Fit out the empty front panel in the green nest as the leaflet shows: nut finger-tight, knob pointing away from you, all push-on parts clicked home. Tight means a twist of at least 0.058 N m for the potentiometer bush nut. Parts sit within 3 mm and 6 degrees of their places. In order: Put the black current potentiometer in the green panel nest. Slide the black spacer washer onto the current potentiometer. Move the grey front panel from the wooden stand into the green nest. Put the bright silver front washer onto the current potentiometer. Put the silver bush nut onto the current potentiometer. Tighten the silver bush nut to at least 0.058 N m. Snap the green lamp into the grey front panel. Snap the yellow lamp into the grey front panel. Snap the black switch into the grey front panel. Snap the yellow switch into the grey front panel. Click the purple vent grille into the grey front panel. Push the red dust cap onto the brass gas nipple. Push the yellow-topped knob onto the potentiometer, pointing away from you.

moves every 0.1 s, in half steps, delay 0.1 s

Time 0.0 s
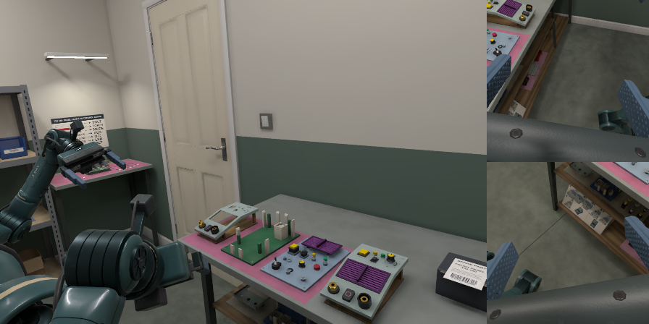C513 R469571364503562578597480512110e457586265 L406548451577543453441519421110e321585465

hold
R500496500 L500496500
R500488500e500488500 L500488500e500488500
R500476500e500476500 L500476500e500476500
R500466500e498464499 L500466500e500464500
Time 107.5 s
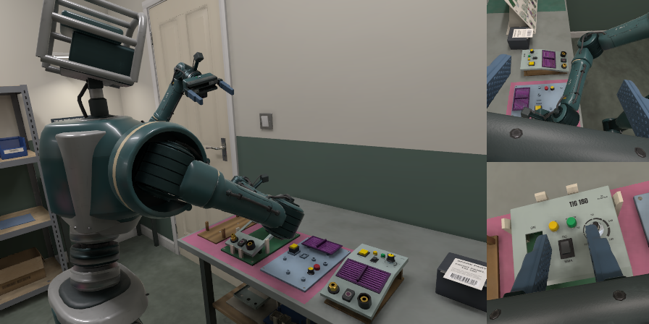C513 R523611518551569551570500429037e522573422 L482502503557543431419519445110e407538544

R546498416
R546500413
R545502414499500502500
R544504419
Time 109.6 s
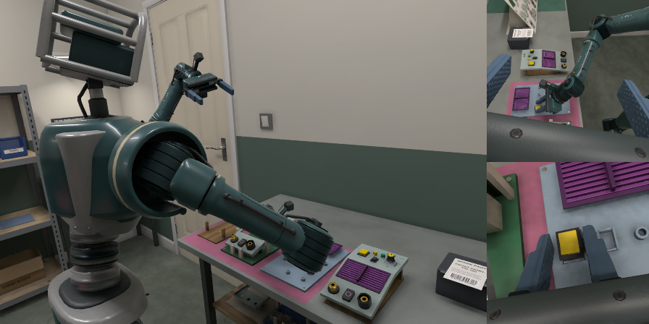C513 R539629488551571549570499429029e530575390 L482502503557543431419519445110e407538544

R500500500500500500471
hold
hold
hold
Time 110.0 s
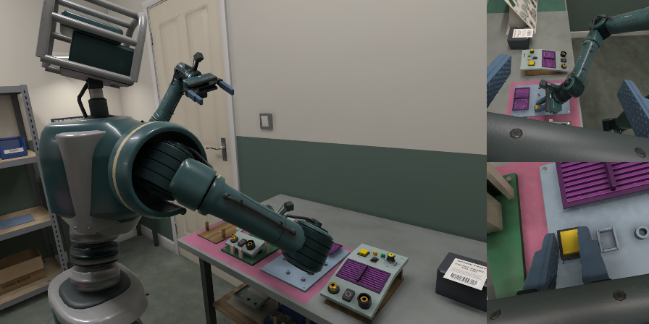C513 R539629488550571549570499429022e530575390 L482502503557543431419519445110e407538544

hold
hold
hold
R500500500500500500511
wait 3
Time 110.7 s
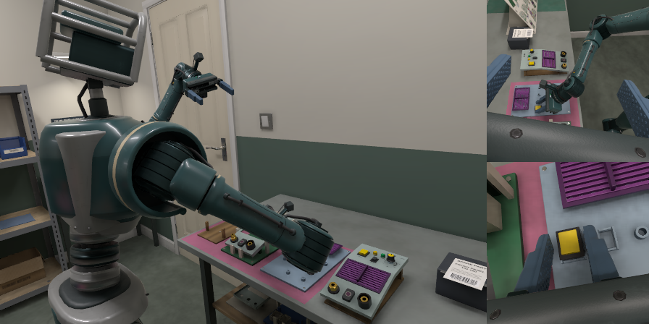C513 R539629488550571549570499429033e530575389 L482502503557543431419519445110e407538544

R500496500500500500504
R500478500
R501458498
R504456495
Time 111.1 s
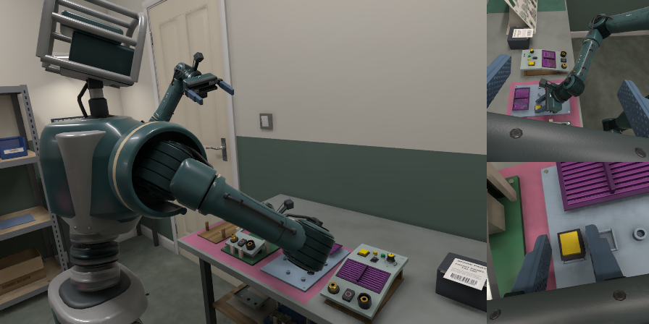C513 R539626488550571549570499429037e531574389 L482502503557543431419518445110e407538544

R505466497
hold
R500502500
hold
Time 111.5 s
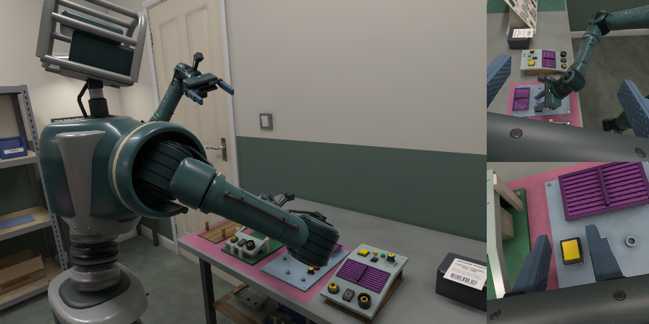C513 R539620487550571549570499429037e533571389 L482502503557543431419519445110e407538544

hold
hold
R499520502500500500492
R496538505
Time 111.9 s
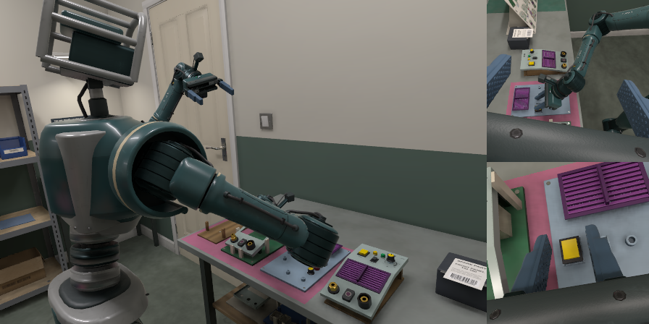C513 R539621487551571549570499429036e532572388 L482502503557543431419519445110e407538544

R495540503
R499530502
R500516500
R500506500
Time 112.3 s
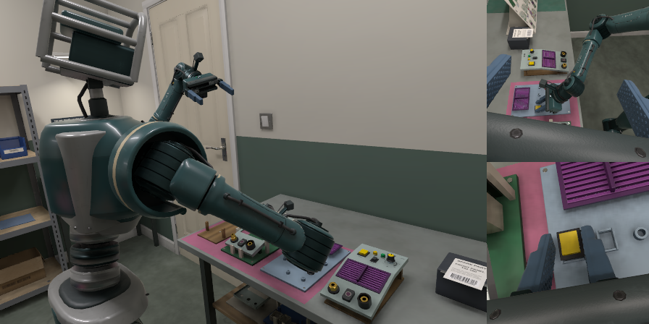C513 R539628488551571549570499429029e531575389 L482502503557543431419519445110e407538544

hold
R500500500500500500472
hold
hold
hold
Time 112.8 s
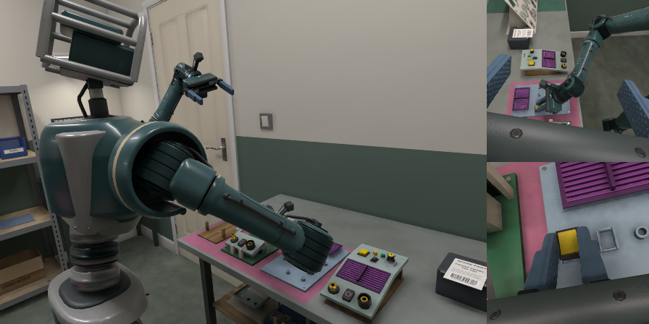C513 R539629488551571549570499429019e530575389 L482502503557543431419519445110e407538544

hold
hold
R500464500
R500430500
R497408503
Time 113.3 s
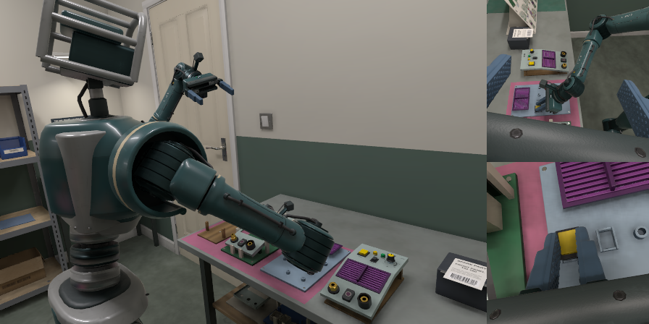C513 R539626488551571549570499429018e531574389 L483502503557543431419518445110e407538544

R494412510
R484430534
R472456557
R460480577
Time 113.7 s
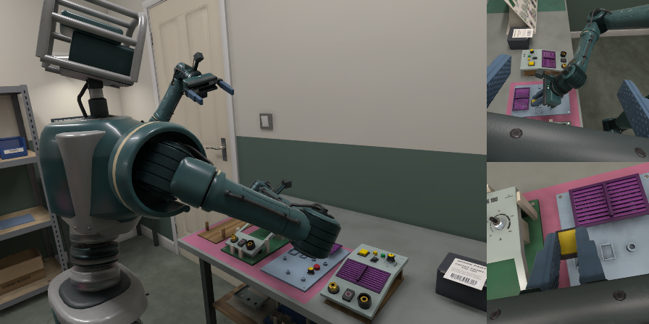C513 R537609491550571549570500429018e534568393 L482502503557543431419519445110e407538544

R454494590
R450500594501500498500
R450502594
R452502593
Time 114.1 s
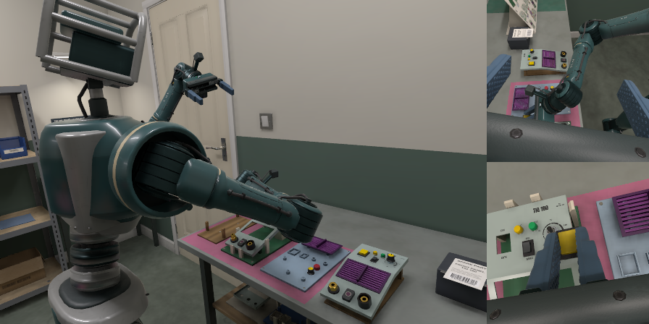C513 R528606509550571549570499429018e529570412 L482502503557544431419518445110e407538544

R454502590
R463514571
R473526550
R486528525
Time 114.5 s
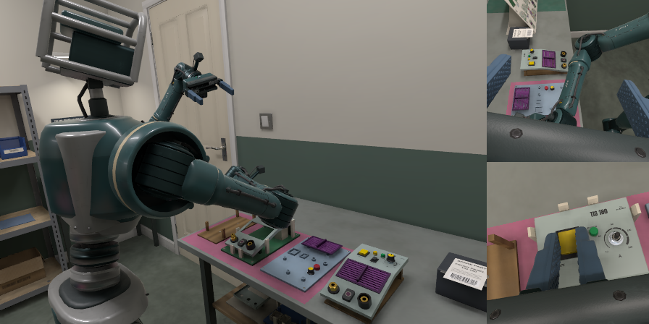C513 R519607527551571549570499429018e519570430 L482502503557544431419519445110e407538544

R495520509
R500510500498500499500
R501504498
R500500500500500500500
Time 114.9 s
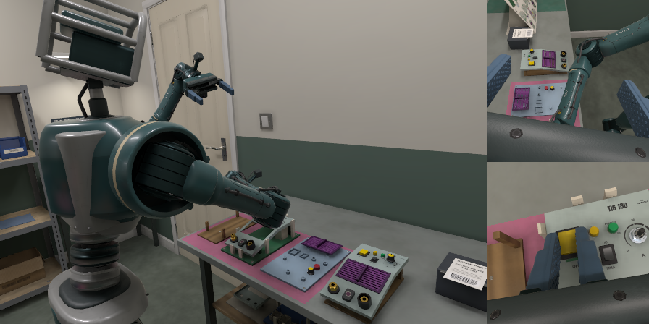C513 R517612530551571549570499429018e515571433 L482502503557544431419519445110e407538544

hold
R500500500
R501504498
R500508497503498500500
